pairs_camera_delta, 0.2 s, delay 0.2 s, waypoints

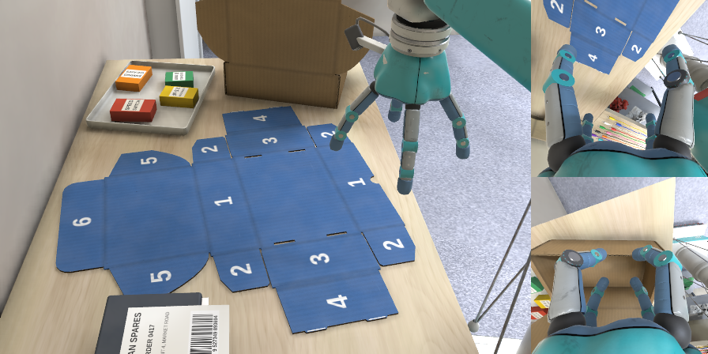R 102 -328 1180, 1 79 62, 53 52 -67, 50, tips 0 -32 123, 31 0 123, 0 32 123, -32 0 123. L 157 -36 645, 0 79 61, 11 -61 79, 126, tips 0 73 123, 73 0 123, 0 -73 123, -73 0 123. Base. Camera 573, 0 -79 -61

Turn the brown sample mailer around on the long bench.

R: position x=+0 y=+24 z=+19 rotation rx=+0.1 ry=-0.1 rz=+0.2 grip=+1 thumb thumb_x=+0 thumb_y=+0 thumb_z=+0 index index_x=+1 index_y=+0 index_z=+0 middle middle_x=+0 middle_y=+0 middle_z=-1 ring ring_x=+0 ring_y=+0 ring_z=+0 | L: position x=+0 y=+0 z=+0
